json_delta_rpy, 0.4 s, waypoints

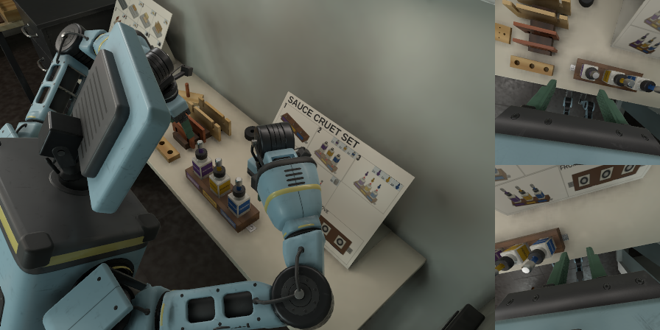R 475 -202 172, 0 1 -100, -1 -100 -1, 34. L 436 122 218, 22 0 -98, 0 -100 0, 77. Base. Camera 82 -590 897, 44 52 -73, 77 -63 1

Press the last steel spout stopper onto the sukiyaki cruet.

{"right": {"position": {"x": 0.1, "y": 0.0, "z": 0.4}, "rotation": {"roll": -0.2, "pitch": 0.1, "yaw": 0.0}}, "left": {"position": {"x": -40.9, "y": 54.2, "z": 18.0}, "rotation": {"roll": -0.3, "pitch": 11.3, "yaw": -0.1}, "grip": 0.73}, "base": {"forward": -0.5, "left": 0.2, "turn_left": 0.0}}
